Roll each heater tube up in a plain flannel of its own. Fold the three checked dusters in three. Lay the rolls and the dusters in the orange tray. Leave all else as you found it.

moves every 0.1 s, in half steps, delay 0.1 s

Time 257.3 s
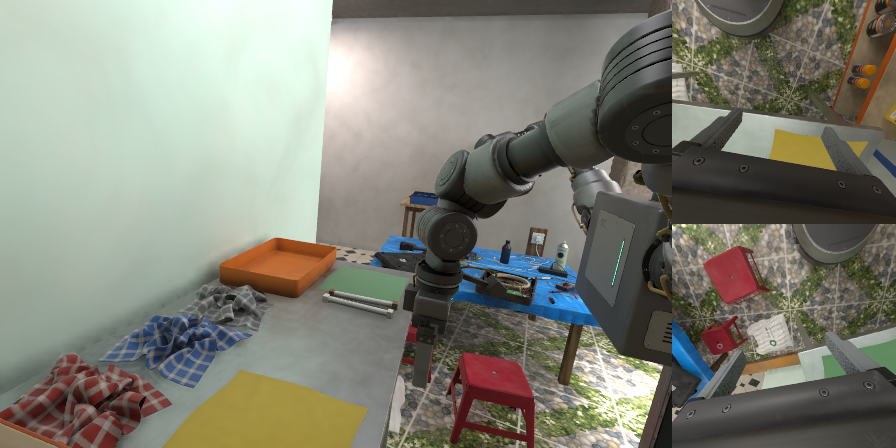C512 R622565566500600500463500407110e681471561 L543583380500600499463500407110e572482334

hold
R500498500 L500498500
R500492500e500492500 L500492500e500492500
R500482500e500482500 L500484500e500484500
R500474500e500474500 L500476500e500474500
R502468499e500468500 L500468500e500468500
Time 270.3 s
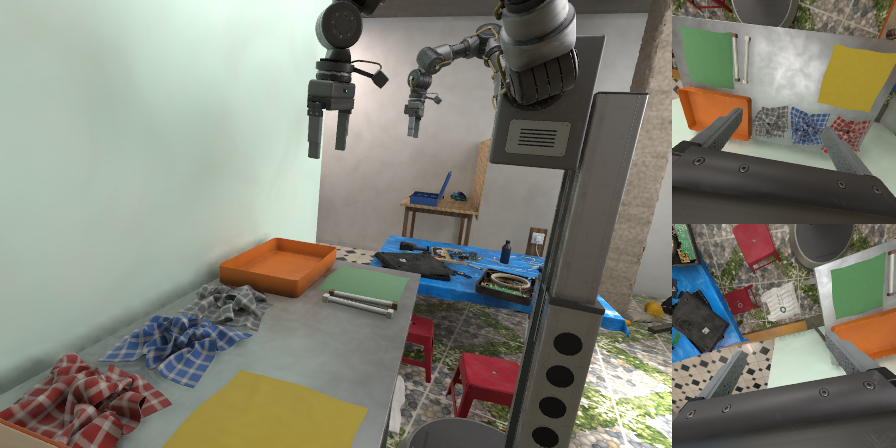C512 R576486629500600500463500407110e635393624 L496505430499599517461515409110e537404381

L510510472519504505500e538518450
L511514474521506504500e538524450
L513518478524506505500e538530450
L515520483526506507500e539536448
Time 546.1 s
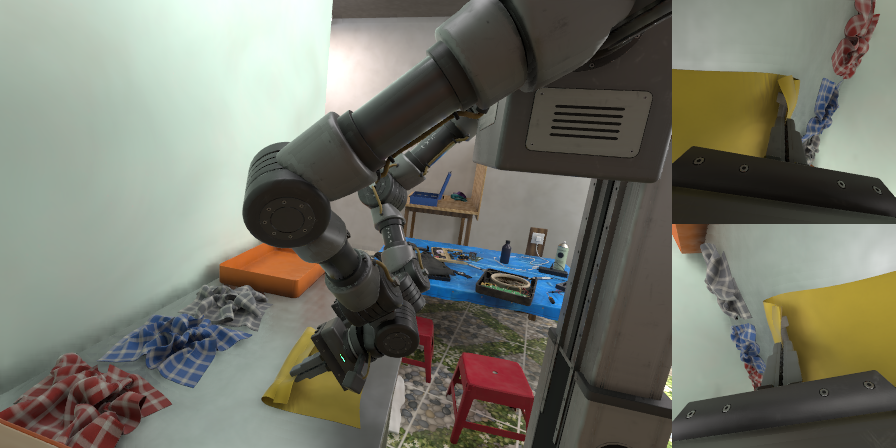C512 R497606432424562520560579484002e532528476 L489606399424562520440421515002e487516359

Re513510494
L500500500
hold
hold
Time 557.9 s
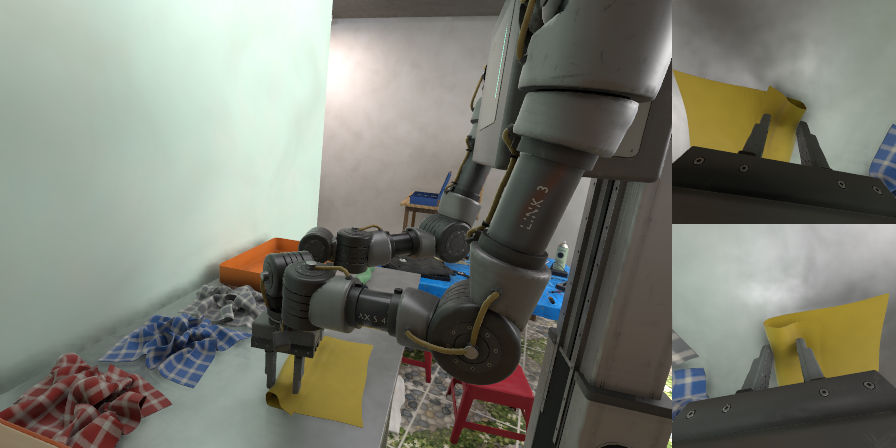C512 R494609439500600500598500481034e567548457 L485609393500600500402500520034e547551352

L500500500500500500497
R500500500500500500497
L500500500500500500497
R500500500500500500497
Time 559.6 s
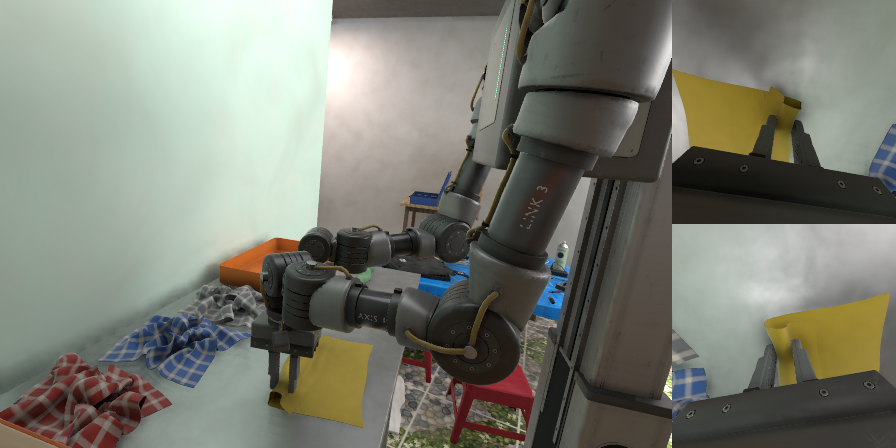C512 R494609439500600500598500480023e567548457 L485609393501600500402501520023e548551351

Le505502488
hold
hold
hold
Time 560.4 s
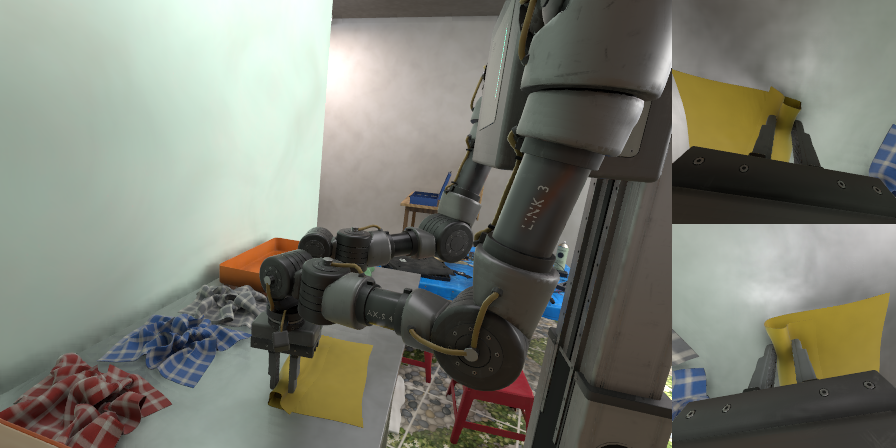C512 R494609439500600500598500480023e567548457 L484609393501600500402501520023e547551349

R501498502501500502500 L502498499499500504500
R501498502502500508500 L500498500500500508500
R500496500502500514500 L500496500502500514500
R500494500504500520500 L500494500504500520500
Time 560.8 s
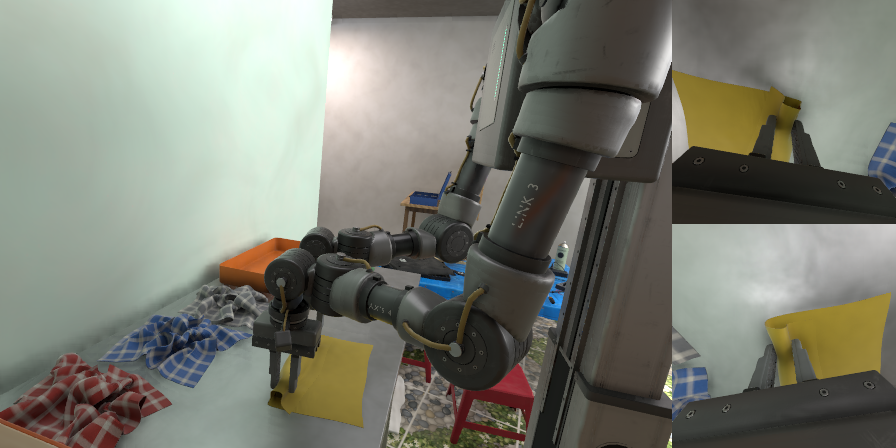C512 R494609440497600501598503480023e570549459 L484609393497600501402497520023e547552347

R498492501505500526500 L498492499505500526500e519502470
R498494501506500527500 L498494499506500527500
R498494501506500527500 L498496501506500527500
R500496500505500526500 L500496500505500526500
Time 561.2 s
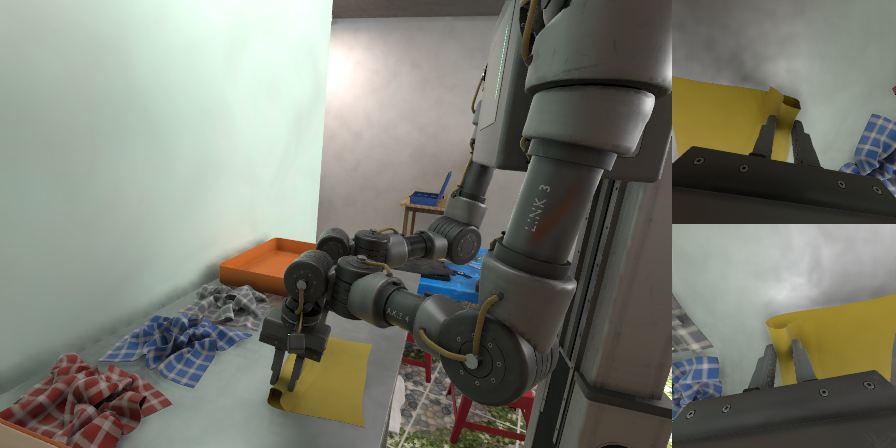C512 R493607440478598504596522481023e577551465 L484607393478598504404478519023e552552340

R500496500505500526500 L500496500505500526500
R498496501505500526500 L498498499505498526500
R498498501506500527500 L498498501506500527500
R499498502506500527500 L498498501506500527500
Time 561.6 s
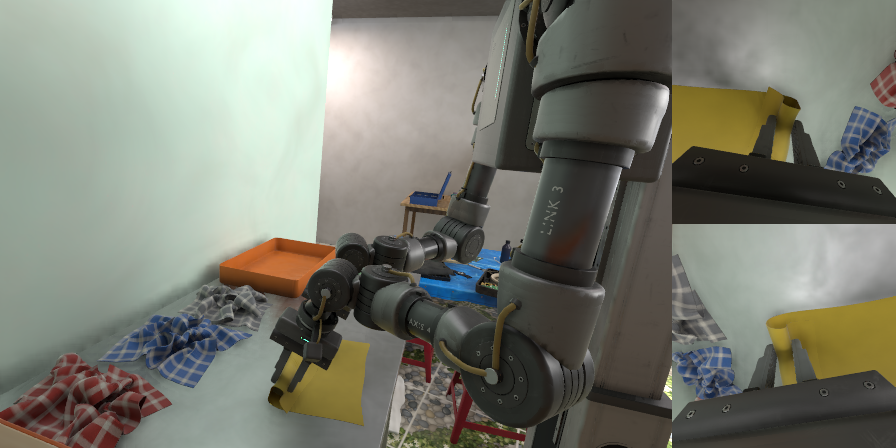C512 R493607440460591508590541482023e581551472 L484607394460591508410459518023e555552333

R501500502506500527500e519502515 L498498501506500527500
R498500501506500527500 L498498501506500527500
R498502501505500526500 L499500498505500526500
R498500501505500526500 L498502499505500526500
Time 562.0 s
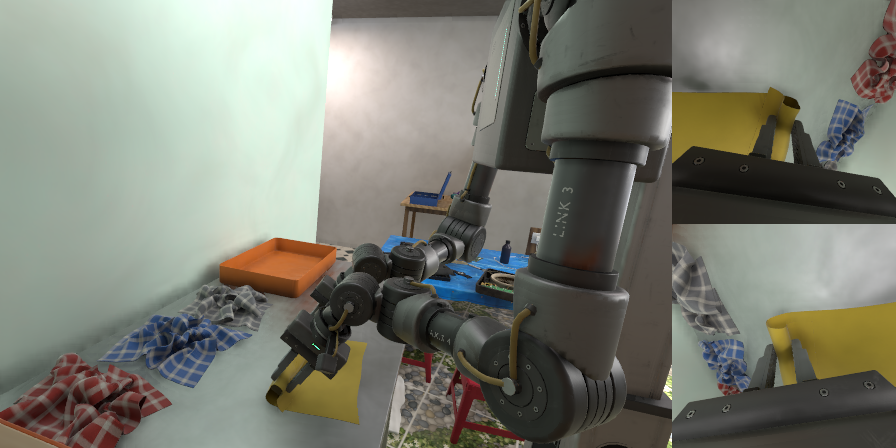C512 R493606440443581512579559484023e584552474 L484606394443581512420442516023e559552329

R500500500506500527500 L498502501506500527500
R498502501506500527500 L500502500506498527500
R498502501505500526500 L500500500505498526500
R500504500505500524500 L498502501505500524500
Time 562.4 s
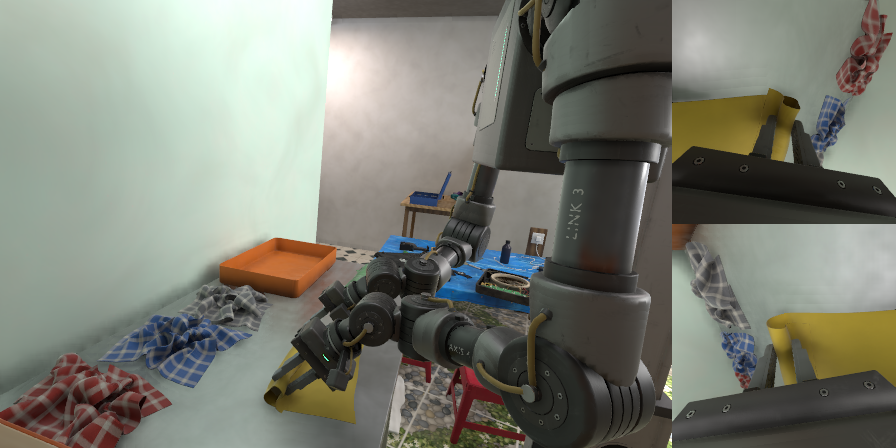C512 R492607440428568514566574486023e588552474 L483607394428568514433427513023e562552328

R500504500506500521500 L498504501505500524500
R498504501505500519500 L498504499504500520500
R498504501502500514500 L498502501501500512500
L500500500502500506500
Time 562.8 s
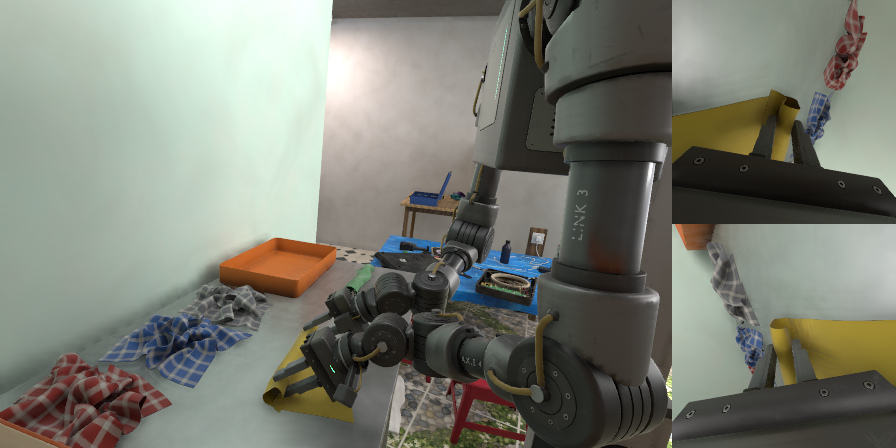C512 R492607440418555517554583489023e589552472 L483608394419556516445417511023e564552328

L500500500
hold
hold
R502498499502500499506 L500498500500500500506
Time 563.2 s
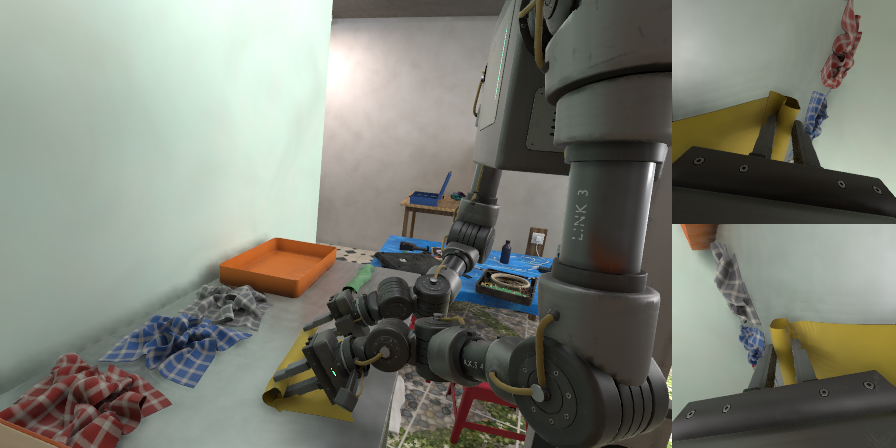C512 R492608440418554516553584489023e589552472 L483608394418554517447416511023e564552328

R502496499 L502496499
R502496499500500500500
hold
hold
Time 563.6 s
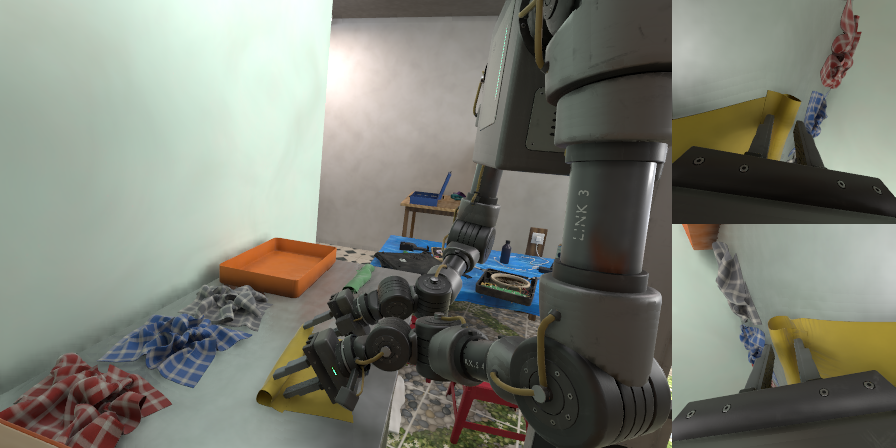C512 R492607440418554517553584489029e589552472 L483607394418554517447416511029e564552328

L502498499
R502500499
R506500498 L504500499
R508500498 L508500500
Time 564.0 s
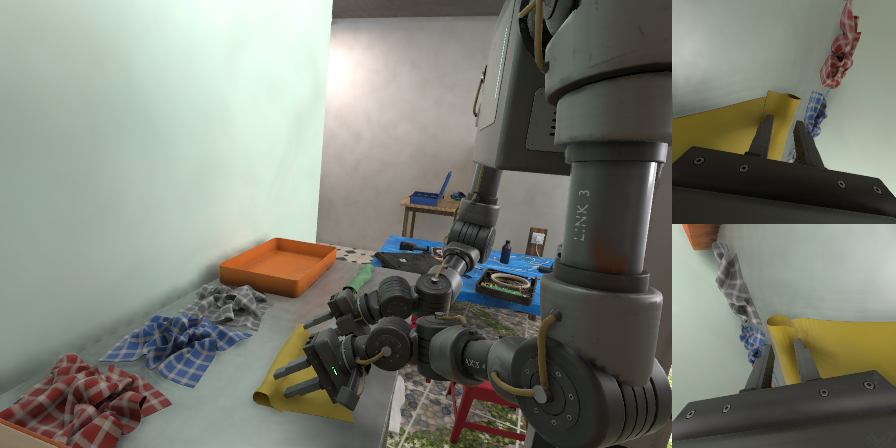C512 R493607440418554517553584489029e590552472 L484607393418554517447416511029e565552328

R510500499 L510500499
R510500499 L510500499
R512500497 L512500497
R510500497 L512500497
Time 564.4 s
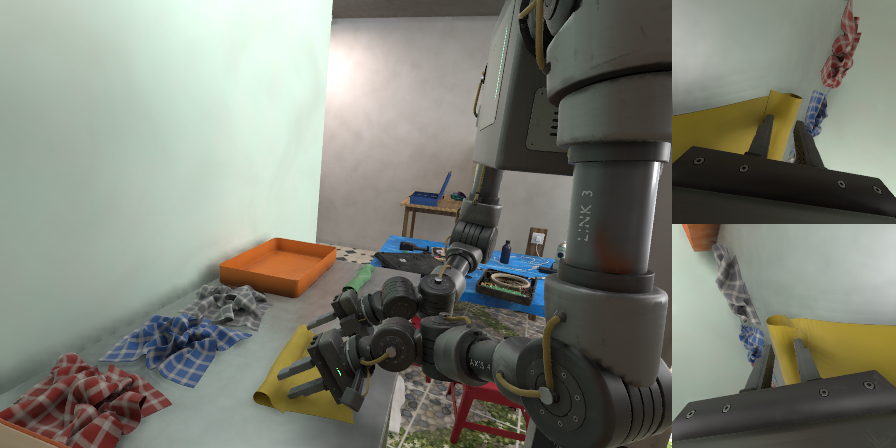C512 R495607439418554517553584489029e591552472 L486607393418554517447416511029e566551327

R510500497 L510500497
L506500498
R504500501 L504500499
R502500501
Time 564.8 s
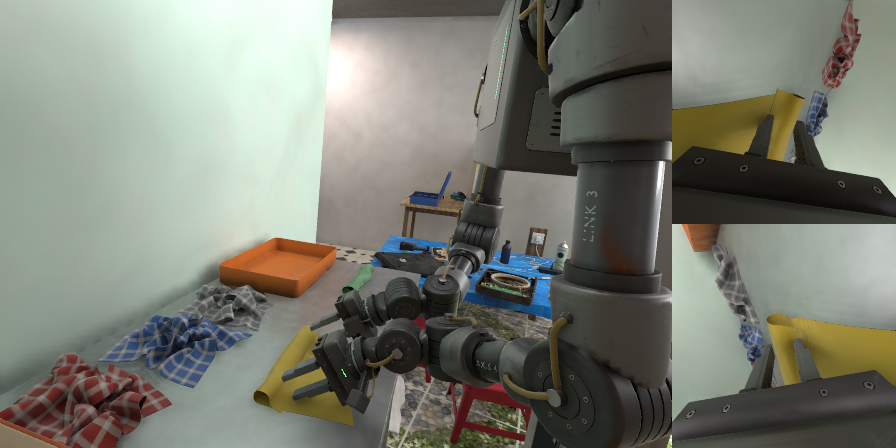C512 R496607439418554517553584489029e592552472 L487607393418554517447416511029e567551327

hold
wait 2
R500498500499500496500 L500496500499500496500
R500494500497500490504 L498494501497500490504
R498490501498500484500 L498490501497500482500
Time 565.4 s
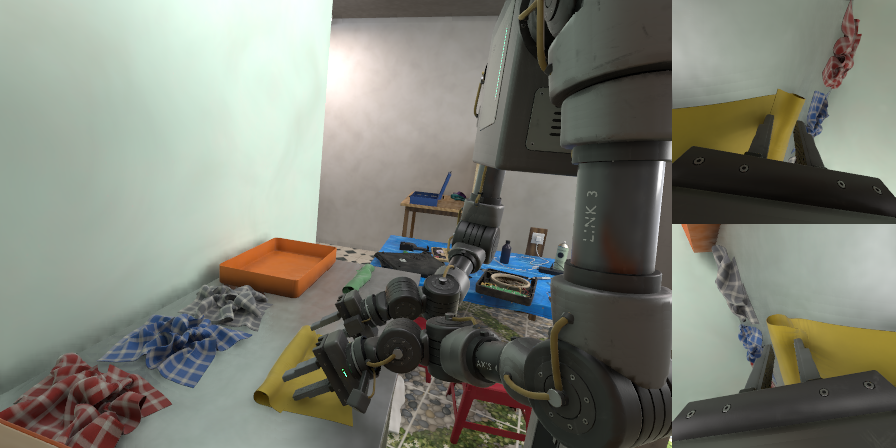C512 R497607439419556516555583489029e593552473 L488607393419556516445417511029e567551327

R498488501496500478500 L498488501495500476500
R496486501494500473500 L496486501494500473500
R494486502493500469503 L496488501494500471503
R494488500493500469500 L496490501493500469500
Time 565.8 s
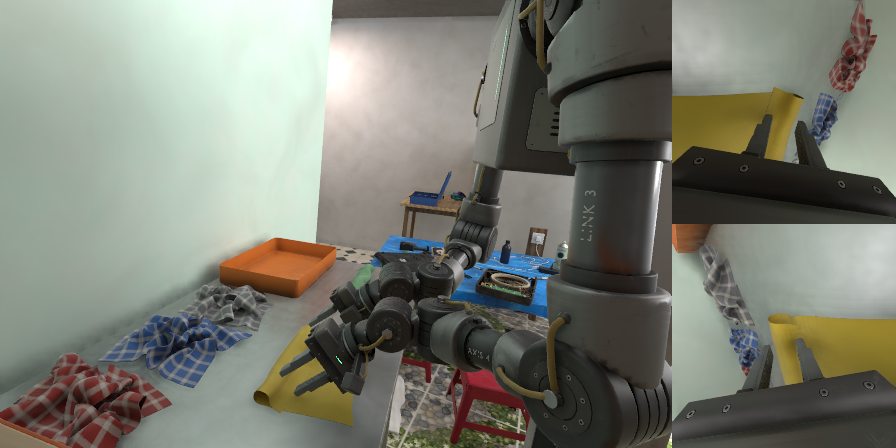C512 R496604439430570514568572486036e589552474 L487604393430570514432428514036e564552328

R496492499493500469505 L497492503493500469505
R494496502494500471500 L492494502496500470500
R490498501493500469504 L490498503495500468504
R486498502493500467500 L486498502493500467500
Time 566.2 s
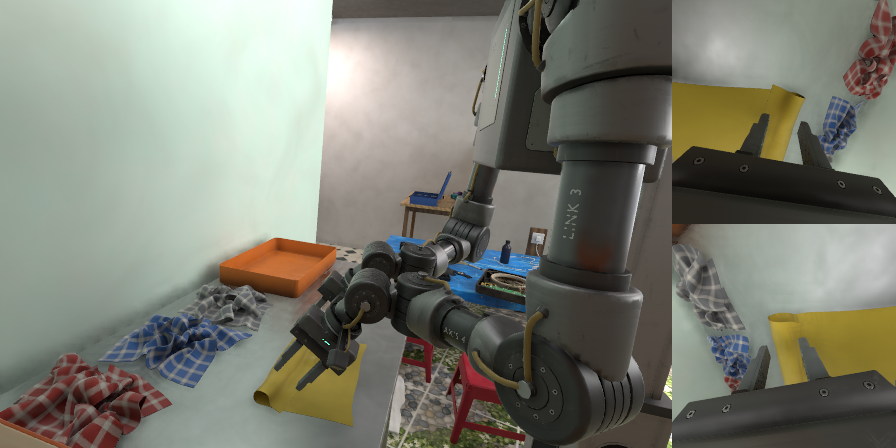C512 R495603439447584511583554483045e583552473 L486603393447584511417446517045e558552332

R483498505494500464504 L482498503492500465504
R483498505494500464500 L480500504492500465500
R480498504492500465505 L481500505492500465505
R482500503493500467500 L483498505493500467500
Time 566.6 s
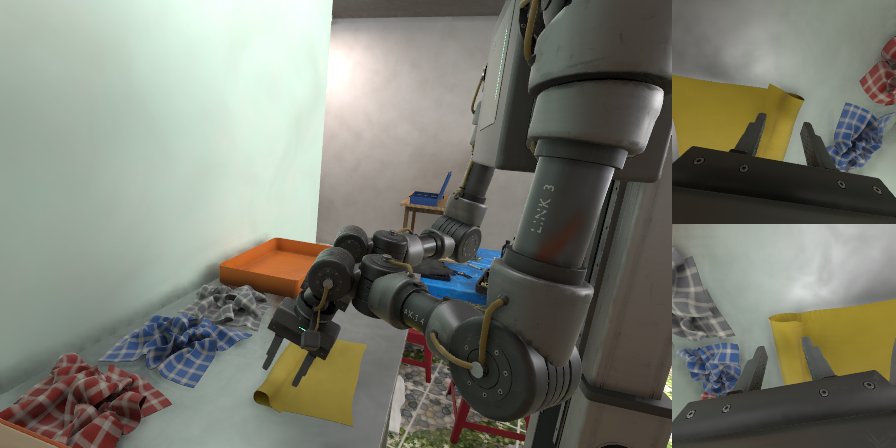C512 R491602440471595506594530481054e574550465 L482602394471595506407470519054e547552340

R486498502494500473500 L487498504496500470500
R492498502497500482500 L492498500497500482500
Re494498502
L500500500
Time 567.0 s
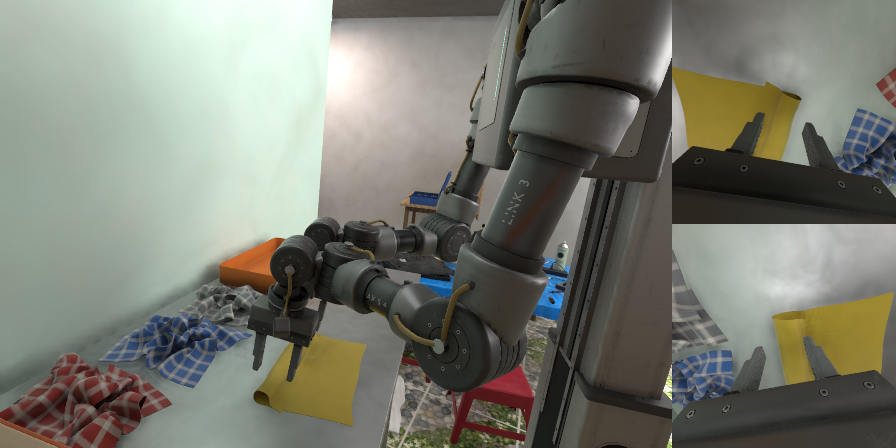C512 R489602440488599503597512481054e568549462 L479602394488599503403487520054e542551346

R502500499501500502504 L502500499500498500504
R498500499499500496500 L498500501499500496500
R494500502497500488500 L494500500497500490500
R494502500497500488500 L494504502499500488500
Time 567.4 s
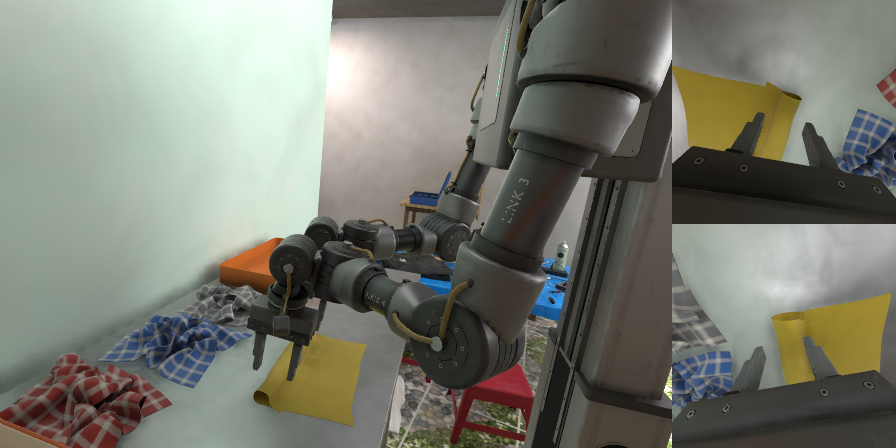C512 R489602441490599502598511481058e566548461 L479602394489599502403489520058e540550347

R498506501497500490500 L499506502499500490500
R502512499498500492500 L502510501498500492500
R504516499498500494500e498498494 L502516499498500494500
R502520499501500496500 L500520500498500494500
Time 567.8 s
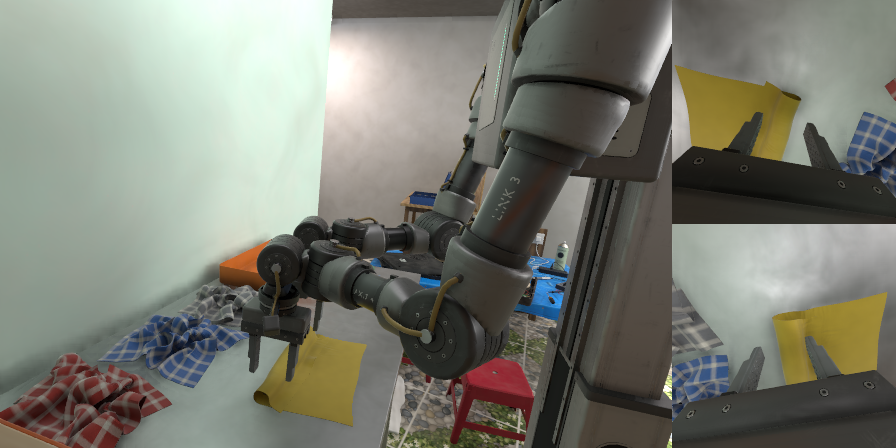C512 R488604440497600500598503481058e564547458 L479604395497600500402497520058e539550351

R502520501499500496500 L502520499499500496500
R500518500499500496500 L500516500499500496500
R500512500 L502512499
R500506500 L500506500
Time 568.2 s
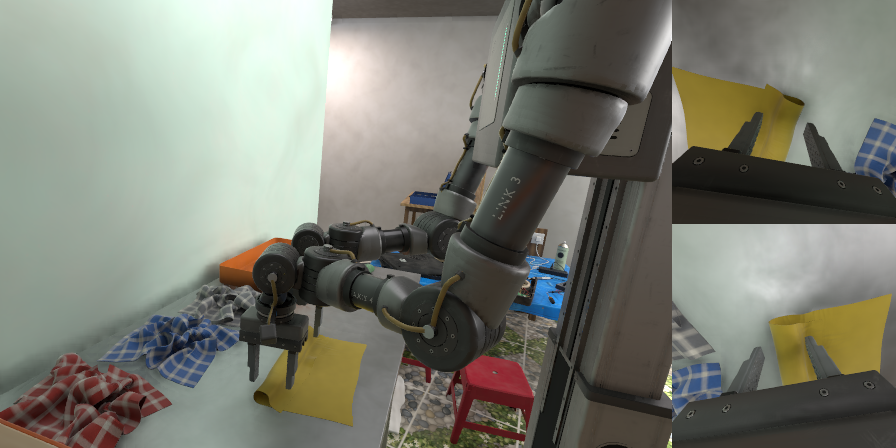C512 R488608441500600500598500480058e564547458 L479608395500600500402500520058e540549353

hold
L500500500
hold
R500500500500500500497 L500500500500500500497
hold
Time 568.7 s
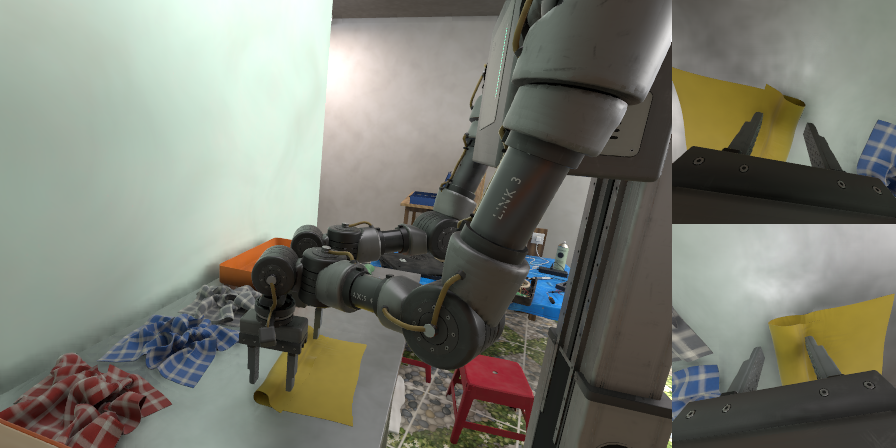C512 R488609441500600500598500481058e564547457 L479608395500600500402500520058e540549354

hold
R500500500500500500497 L500500500500500500497
hold
R500500500500500500497 L500500500500500500497
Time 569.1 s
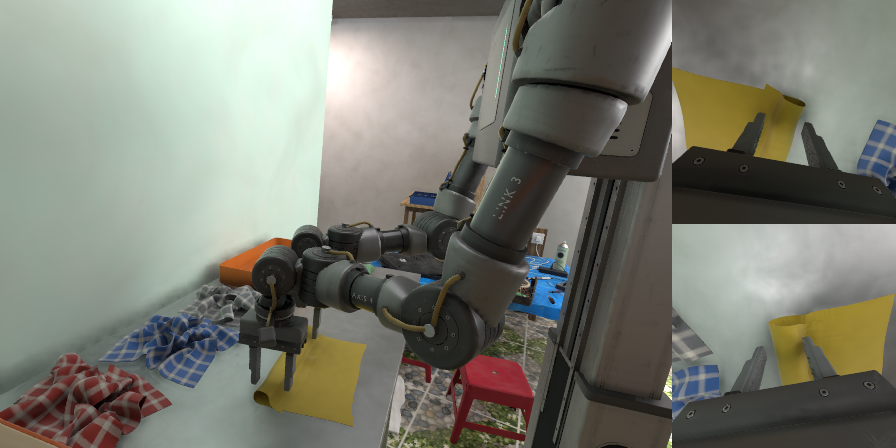C512 R488609441500600500598500481052e564547457 L479608395500600500402500520052e540549354

hold
R500498500500500500497 L500500500500500500497
hold
R500500500500500500497 L500500500500500500497
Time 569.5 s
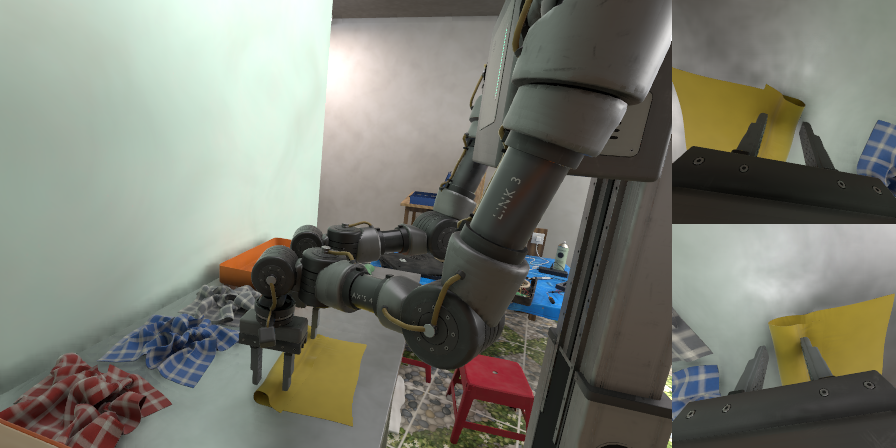C512 R488609441500600500598500481046e564547457 L479609395500600500402500520046e540549354

hold
R500500500500500500497 L500500500500500500497
hold
R500500500500500500497 L502500499500500500497
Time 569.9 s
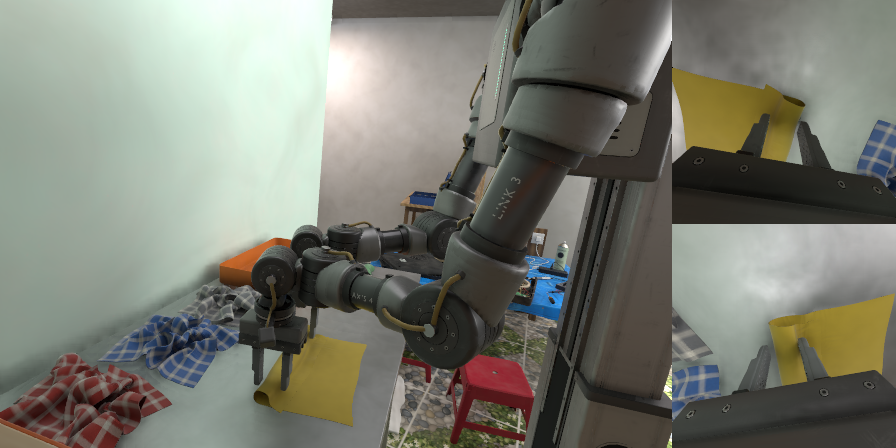C512 R488609441500600500598500481040e563547457 L479609395500600500402500520040e540549354

hold
R500500500500500500497 L500500500500500500497
hold
R500500500500500500497 L500498500500500500497
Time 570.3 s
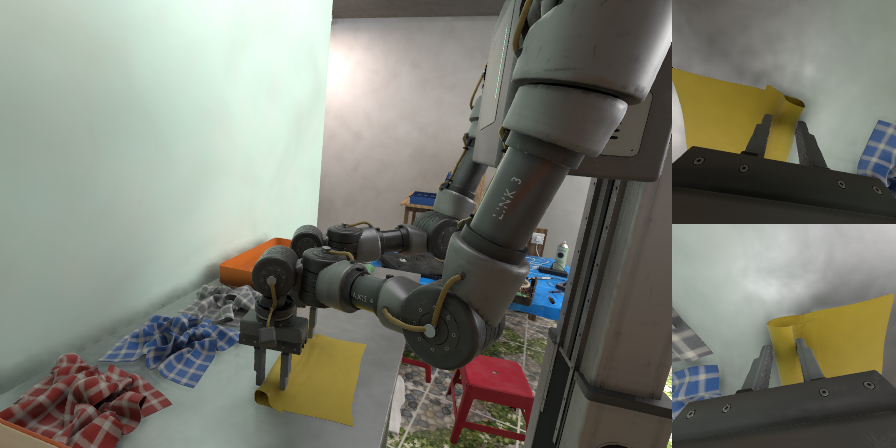C512 R488609441500600500598500481034e563547457 L479609395500600500402500520034e540549354

hold
R500500500500500500497 L500500500500500500497
hold
R500500500500500500497 L500500500500500500497
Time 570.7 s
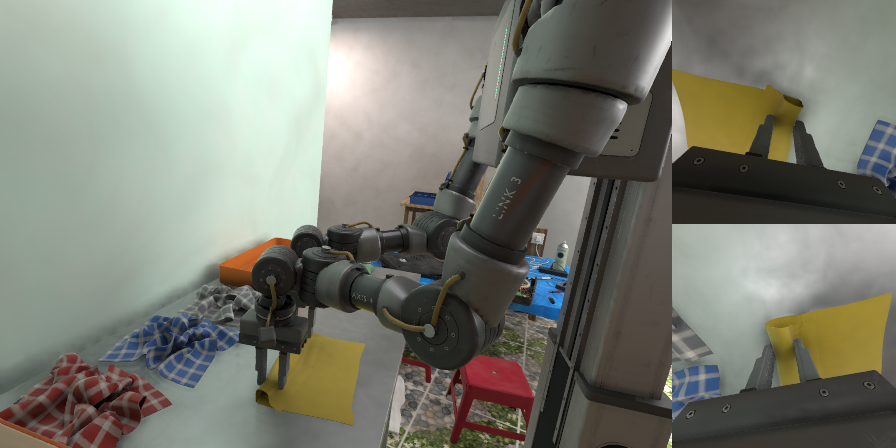C512 R488609441500600500598500481028e563547457 L479608395500600500402500520028e540549354

hold
R502498499500500500497 L500500500500500500497
hold
R500500500500500500497 L500500500500500500497
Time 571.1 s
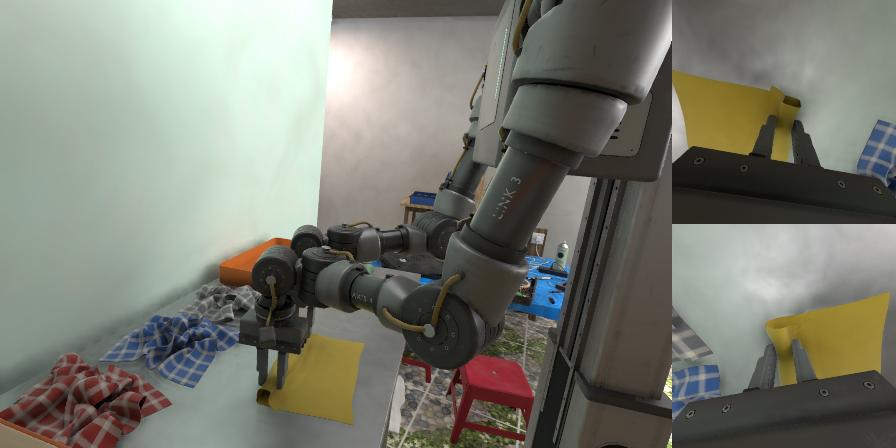C512 R488608441500600500598500480023e564547457 L479608395500600500402500520023e540549354

hold
hold
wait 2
R500498500501500504500 L500498500502500506500
R500496500501500510500 L500496500503500512500
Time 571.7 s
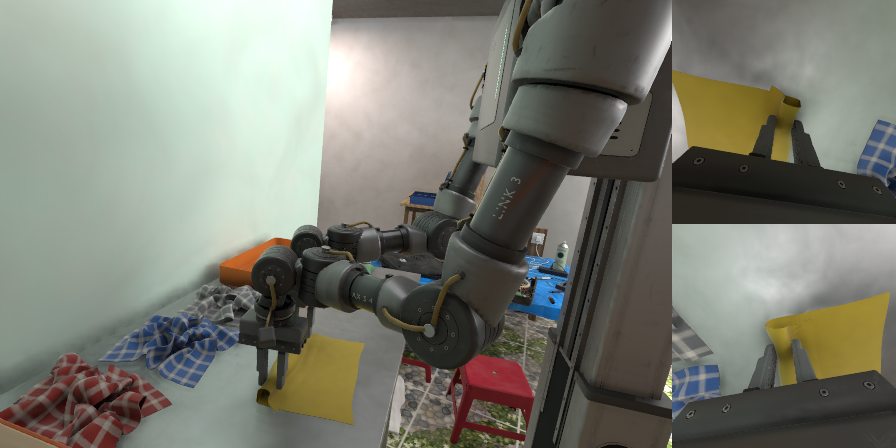C512 R488609441500600500598500480023e563547457 L479608395500600500402500520023e540549354

R502494499503500518500 L502494499503500518500
R504494499505500524500 L502494499504500522500
R502494499505500526500 L502494499505498526500
R501494502505500526500 L502494499506498527500
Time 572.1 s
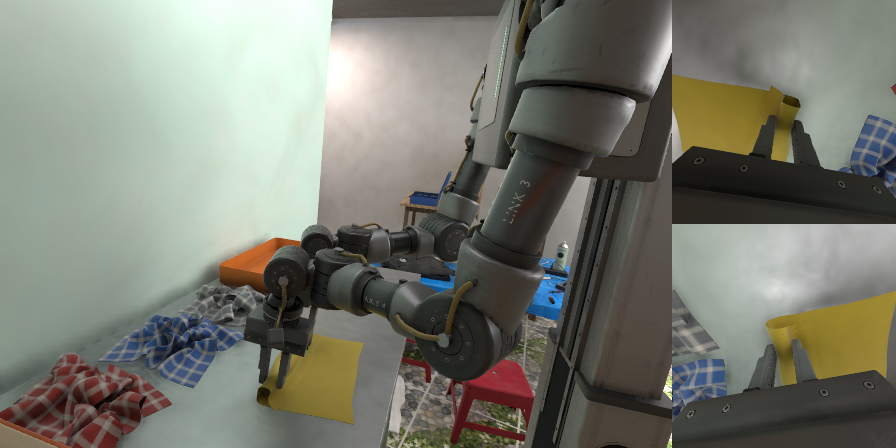C512 R488607440486599503597515481023e571549463 L479607394486599503403486520023e547551349

R500496500505500526500 L500496500505500526500
R502498499505500526500 L500498500505500524500
R502498499505500526500 L500498500505500526500e542504488
R500498500505500526500 L500496500506500527500
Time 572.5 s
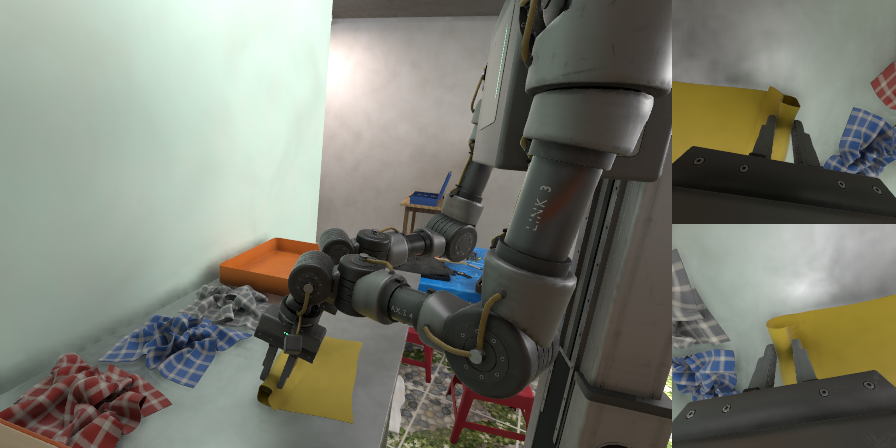C512 R488607441470595506593531481023e575550469 L479607395470595506407470519023e553552346

R500498500505500526500 L502496499505498526500
R502498499505500526500 L502498499505498526500
R502500499505500526500e505498526 L499502498505500526500
R500502500505500526500 L499502498506500527500
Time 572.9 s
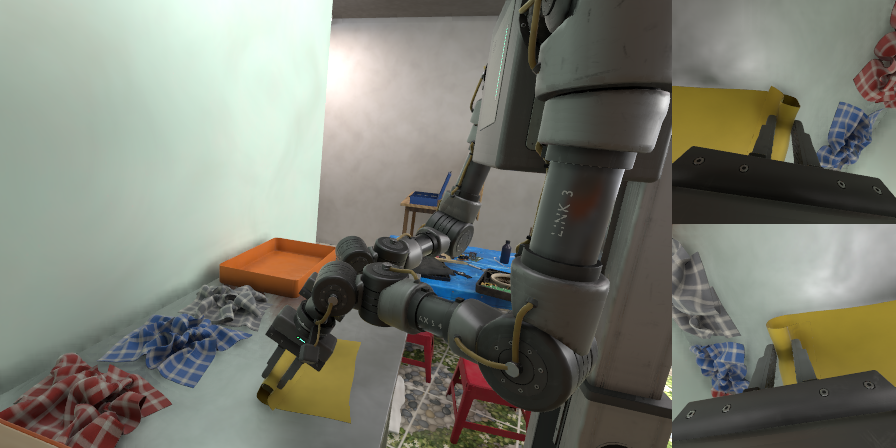C512 R489606440452587510585549483023e576550479 L480606395453588509414452517023e562552343

R502502499505500526500 L501500498506500527500
R501502502505500526500 L502500499505500526500
R501502502505500526500 L500502500505500526500
R501502502507500523500 L500502500505500526500
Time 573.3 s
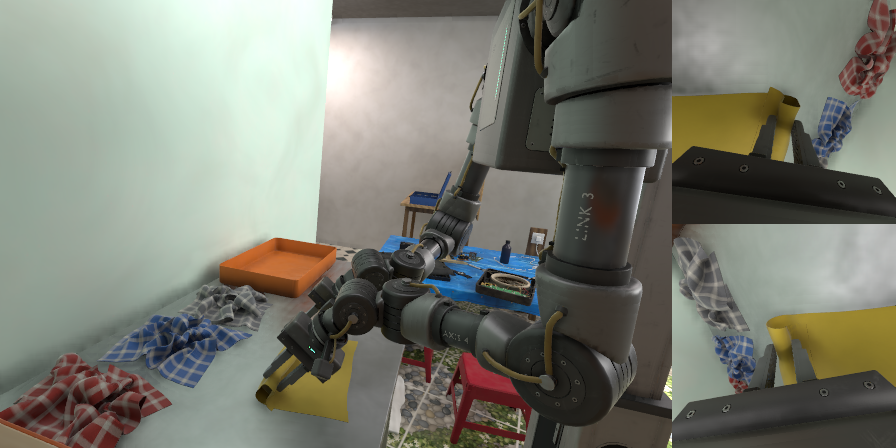C512 R489606440435575513573567485023e578550481 L480606395435575513427434515023e569552338

R502502499507500523500 L501504498505498524500
R502502499505500524500 L501504498505498524500
R500504500504500520500 L500502500504500520500
R500504500502500516500 L500502500504500515500
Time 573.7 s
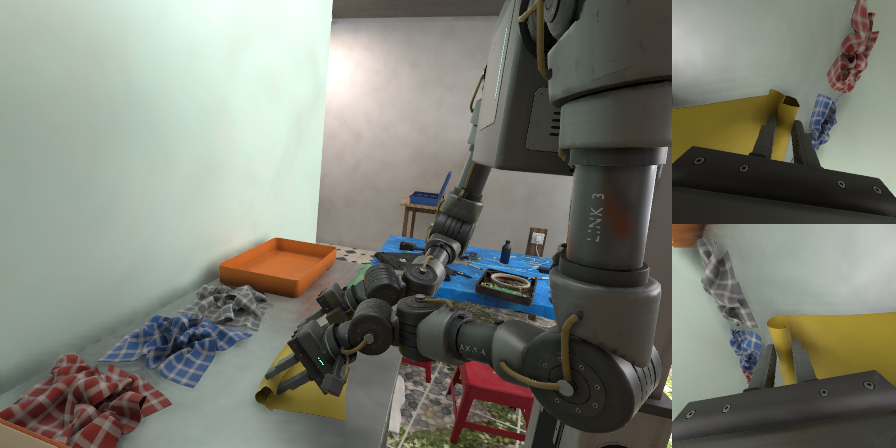C512 R489607440423562515560579488023e580551479 L480607394423562515440421512023e572552336

hold
hold
hold
R501500502500500500506 L500500500500500500506
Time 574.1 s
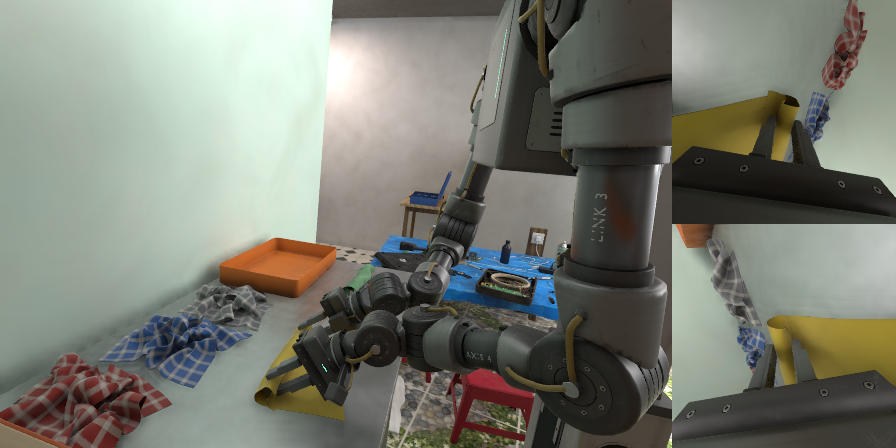C512 R489607440420557516556582488023e580551478 L480607394420558516443418511023e573552335

hold
R500500500
hold
hold
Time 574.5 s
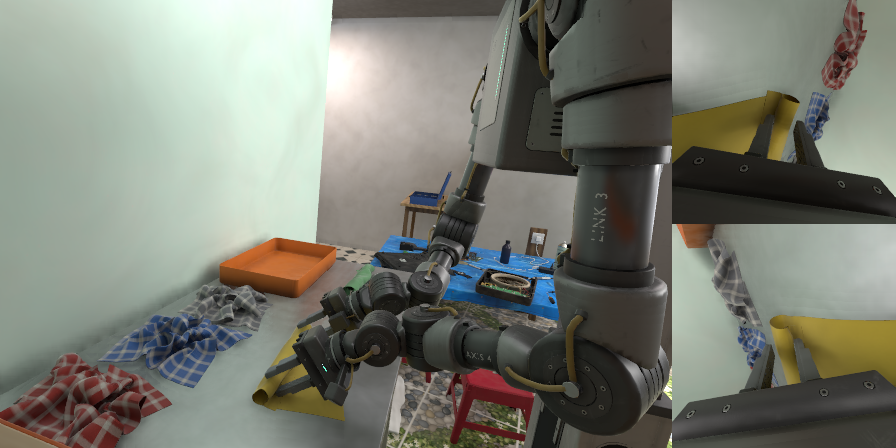C512 R489607441419557516556582488029e580551478 L480607394420558516444418511029e573551335

R502502499500500494500 L502502499498500494500
R504502499499500488500 L504502499497500488500
R506502498497500482500 L506502498497500482500
R508502498495500476500 L508502498495500476500
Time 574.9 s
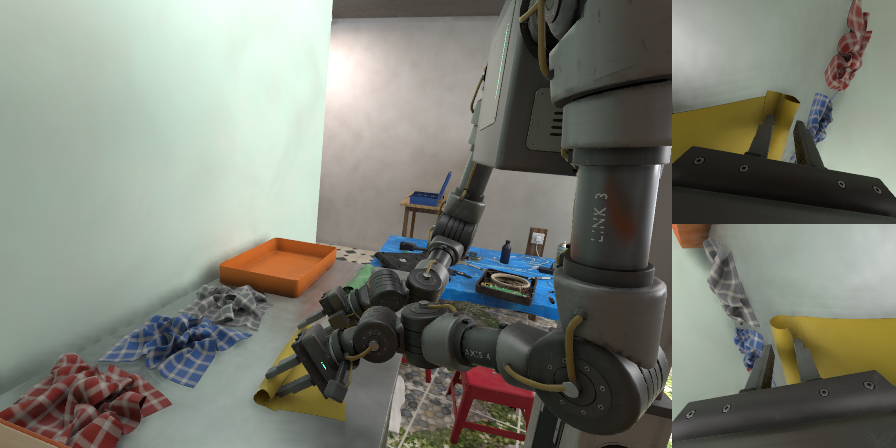C512 R490607440423562516560579488029e580551478 L480608394423562515439422512029e572552336

R508502500495500474500 L506500500495500474500
R506500500494500473500 L506500500495500474500
R506498498494500473500 L506498498494500473500e489500522
R506498498494500471500 L506498498494500471500
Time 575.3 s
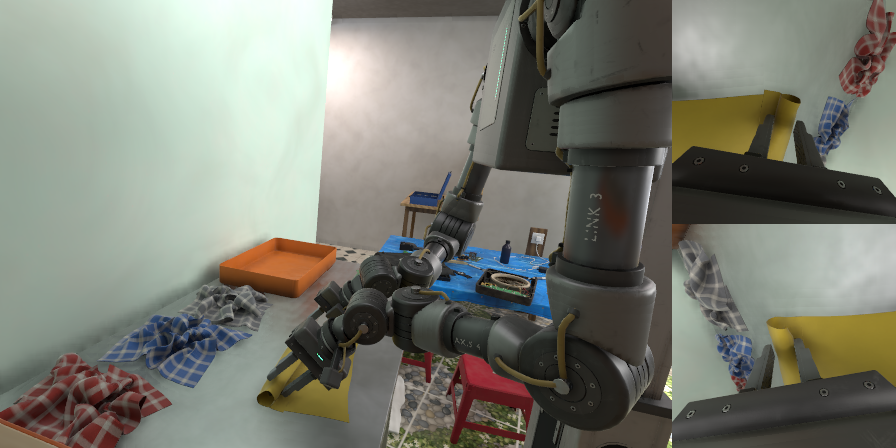C512 R491608440438577513576563485029e579550481 L482608394438578512424437516029e570552339

R506498498494500471500 L506498500494500471500
R506498498494500471500 L506498498494500471500
R506498498494500471500 L506498498494500471500
R506498498494500471500 L506498498494500471500
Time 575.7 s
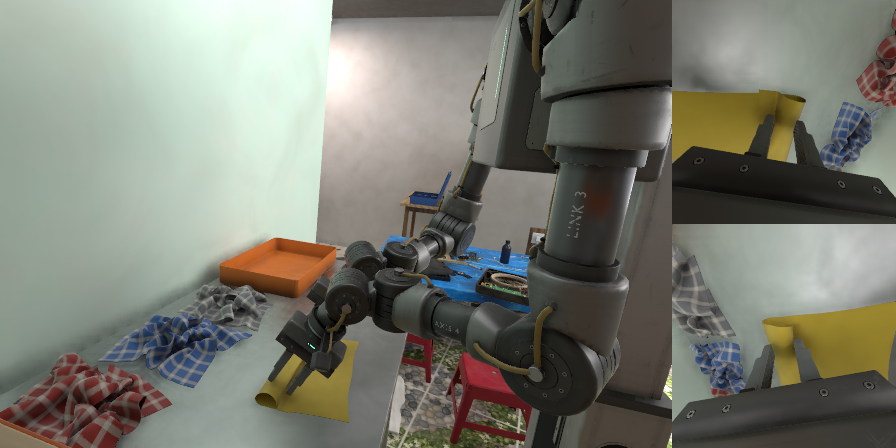C512 R492607440454588510587547483029e578550479 L483607394454588509414453518029e566552342

R508498498494500473500 L508498500494500473500
R506498498494500473500 L506498500494500473500
R504498499494500473500 L504498499494500473500
R504498499494500473500 L504498499494500471500
